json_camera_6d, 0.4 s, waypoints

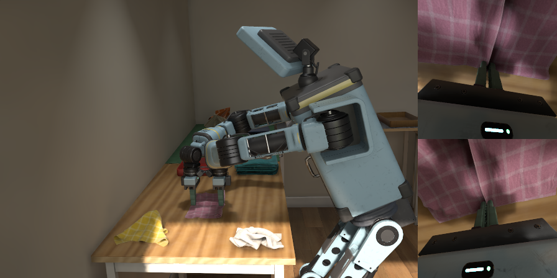R -65 267 1715, 5 98 21, -16 22 -96, 2. L 52 265 1696, 6 97 22, 16 -23 96, 7. Base. Camera 1430, -6 -97 -22
{"right": {"position": [-0.065, 0.267, 1.715], "rotation": [0.986, -0.013, -0.165, -0.159, 0.216, -0.963], "gripper": 0.002}, "left": {"position": [0.052, 0.265, 1.696], "rotation": [-0.985, 0.024, 0.168, 0.159, -0.225, 0.961], "gripper": 0.007}, "base": [0.000, 0.000, 0.000]}

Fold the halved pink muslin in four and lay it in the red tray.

{"right": {"position": [-0.065, 0.266, 1.714], "rotation": [0.986, -0.013, -0.165, -0.159, 0.216, -0.963], "gripper": 0.020}, "left": {"position": [0.052, 0.268, 1.696], "rotation": [-0.985, 0.026, 0.169, 0.159, -0.221, 0.962], "gripper": 0.008}, "base": [0.000, 0.000, 0.000]}
